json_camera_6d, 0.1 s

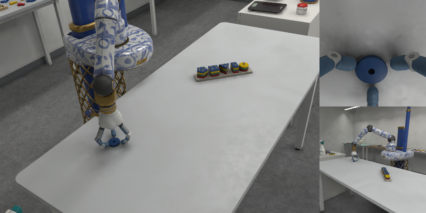R -171 132 1277, 7 82 57, 76 -42 50, 52, tips 0 -34 135, 30 17 135, -30 17 135. Base. Camera 833, -7 -82 -57
{"arm": {"position": [-0.171, 0.132, 1.277], "rotation": [-0.645, -0.401, 0.650, 0.761, -0.418, 0.497], "gripper": 0.052, "thumb": [0.000, -0.034, 0.135], "index": [0.030, 0.017, 0.135], "middle": [-0.030, 0.017, 0.135]}, "base": [0.000, 0.000, 0.000]}

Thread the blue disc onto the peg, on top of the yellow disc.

{"arm": {"position": [-0.170, 0.139, 1.282], "rotation": [-0.645, -0.400, 0.651, 0.761, -0.417, 0.497], "gripper": 0.048, "thumb": [0.000, -0.031, 0.133], "index": [0.027, 0.015, 0.134], "middle": [-0.027, 0.016, 0.134]}, "base": [0.000, 0.000, 0.000]}
